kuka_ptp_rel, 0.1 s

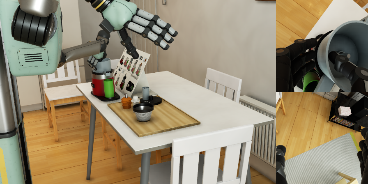R joints 160 -6 97 136 68 17 -167, 393 -462 528, 67 2 -74, 44 -81 38, 126, tips 0 -75 145, 23 74 147, 0 74 147, -23 74 147. L joints -8 44 33 84 42 -100 151, 277 825 210, -25 51 -82, 72 67 19, 21, tips 0 21 145, 23 -17 147, 0 -18 146, -23 -18 147. Torso joints 809. Base. Camera 238 -1326 680, 13 95 -30, 99 -15 -5

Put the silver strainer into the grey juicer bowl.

L: PTP_REL {A1 -0.31, A2 0.57, A3 0.16, A4 0.51, A5 0.10, A6 -0.87, A7 -0.10}
L: GRIP(20.8)
